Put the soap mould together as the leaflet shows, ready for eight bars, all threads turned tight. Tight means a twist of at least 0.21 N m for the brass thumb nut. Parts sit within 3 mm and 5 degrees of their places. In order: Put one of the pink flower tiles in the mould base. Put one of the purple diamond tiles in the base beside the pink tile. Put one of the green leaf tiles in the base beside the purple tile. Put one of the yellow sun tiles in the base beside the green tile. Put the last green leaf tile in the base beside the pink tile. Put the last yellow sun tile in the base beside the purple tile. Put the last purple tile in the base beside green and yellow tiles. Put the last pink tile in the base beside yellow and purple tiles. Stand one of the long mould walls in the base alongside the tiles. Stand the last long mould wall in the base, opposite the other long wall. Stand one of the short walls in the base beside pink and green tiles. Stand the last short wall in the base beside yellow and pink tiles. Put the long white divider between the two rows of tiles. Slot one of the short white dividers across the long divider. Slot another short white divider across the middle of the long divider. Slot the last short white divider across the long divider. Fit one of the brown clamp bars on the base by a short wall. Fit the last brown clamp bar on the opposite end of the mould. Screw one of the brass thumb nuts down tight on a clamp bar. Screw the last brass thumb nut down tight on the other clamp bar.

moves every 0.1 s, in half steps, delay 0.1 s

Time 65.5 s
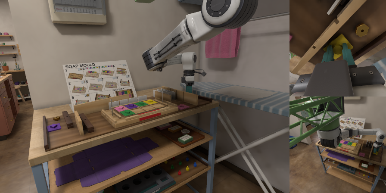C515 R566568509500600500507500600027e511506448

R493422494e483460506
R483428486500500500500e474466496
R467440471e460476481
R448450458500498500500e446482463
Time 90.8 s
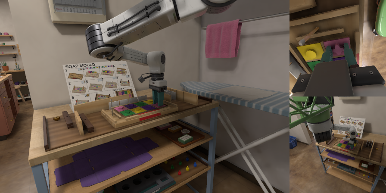C515 R515568462500600500553500415042e466489398

hold
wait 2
R500494500
R500482500e498478501
R499464498e498460501
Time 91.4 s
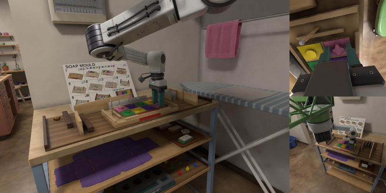C515 R515566462500600500553500415043e465488398

R500450500e497452499
R500450500e499456498
R500452500e499456498
R500460500e500458500
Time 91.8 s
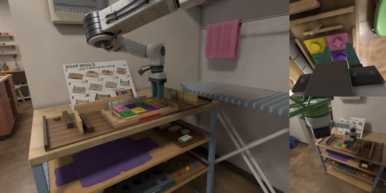C515 R515556462500600500553500415043e465478398

R500474500e503466501
hold
hold
hold
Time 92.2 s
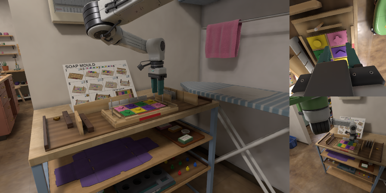C515 R515553461500600500553500415043e466474398

hold
hold
R490500502
R474502505
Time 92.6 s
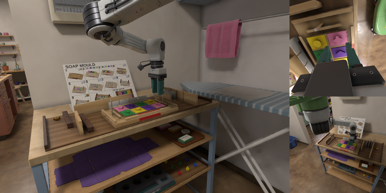C515 R514553462500600500553500415043e465474398

R450504510500498500500
R426504516500496500484
R403504523500496500500
R384506525500496500500
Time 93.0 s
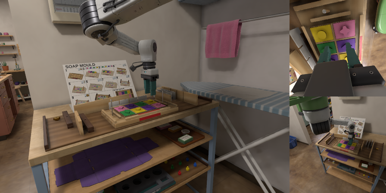C515 R500554465500600500554500416043e464473394

R377506526500494500500
R376506528e497494497
R376506528501496502500e499492507
R375506529503494501500e502498510
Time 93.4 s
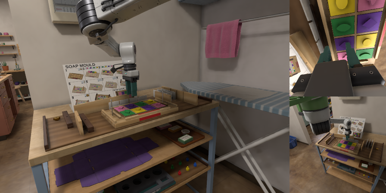C515 R474556471501600499557499418033e463472393

R376508528503494501500e507504521
R380510527501496502500
R395508524501496502500
R413508520501496502500
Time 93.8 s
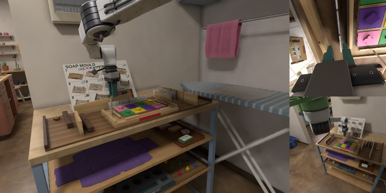C515 R449557476501600500560500420027e466474399

R439508515
R465508510
R485504505
R496502502
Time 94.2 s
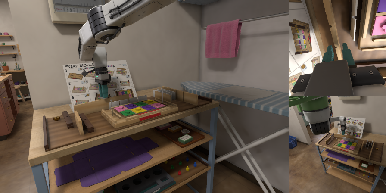C515 R439559478500600500561500421027e468475405

hold
R502500499500498500500
hold
hold
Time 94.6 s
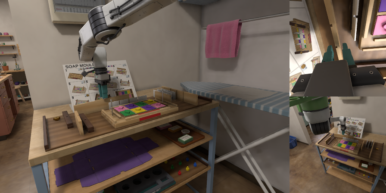C515 R439559478500600500562500421027e468475405

R500510500
R500522500
R500534500
R500536500500500500473
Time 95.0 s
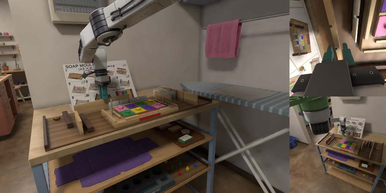C515 R439563478500600500562500421027e470477406

R500528500
R500512500
R500504500
hold
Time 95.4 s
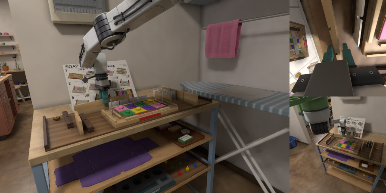C515 R439567478500600500561500421021e471480407

hold
hold
hold
hold
R504476498
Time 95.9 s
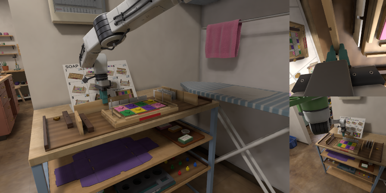C515 R439567478500600500561500421012e471480408

R508452494e476468476
R518432487
R534426478
R554424469500502500500
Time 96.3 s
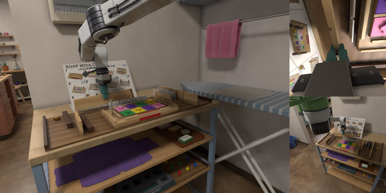C515 R443556476500600500562500421012e465472400

R570424457500504500500
R588430446499506498500e471456427
R600436439498506496500e477458436
R608446437493506494500e485468448
